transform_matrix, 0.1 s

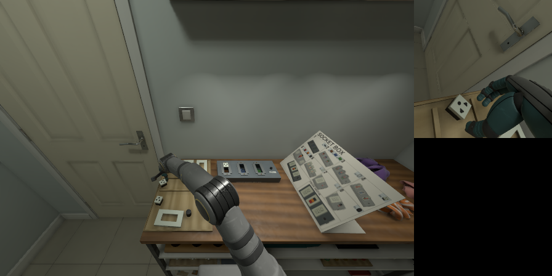R 532 386 73, 0 -1 -100, 83 56 -1, 37, tips 13 15 104, 20 64 105, 5 64 105. Base. Camera 28 160 677, 82 0 -57, 0 -100 0
matrix: -0.556 0.831 -0.005 0.532 0.831 0.556 -0.010 0.386 -0.006 -0.009 -1.000 0.073; gripper: 0.037; thumb: 0.013 0.015 0.104; index: 0.020 0.064 0.105; middle: 0.005 0.064 0.105
base: 0.000 0.000 0.000

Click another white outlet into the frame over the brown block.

matrix: -0.585 0.811 -0.003 0.528 0.811 0.585 -0.002 0.407 0.000 -0.004 -1.000 0.056; thumb: 0.013 0.014 0.104; middle: 0.006 0.064 0.105
